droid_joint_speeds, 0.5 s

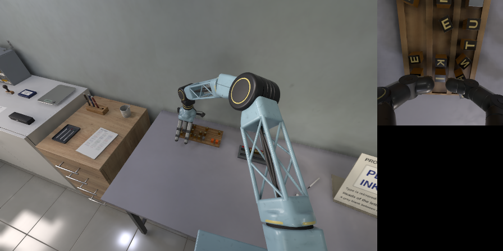R joints -15 66 29 68 -33 54 -127, 788 428 787, 1 0 -100, -100 8 -1, 16, tips 0 -21 158, 30 125 157, 0 18 160, -30 122 159. Torso joints 493. Camera 18 224 1645, 67 17 -72, 25 -97 0

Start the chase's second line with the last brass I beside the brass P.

[0.00, 0.01, 0.00, 0.00, 0.00, -0.01, 0.00, 0.92, 0.000, 0.008, 0.000, 0.000, 0.000, 0.000, 0.000, -0.007, 0.000, 0.000, 0.000, 0.000, 0.000]
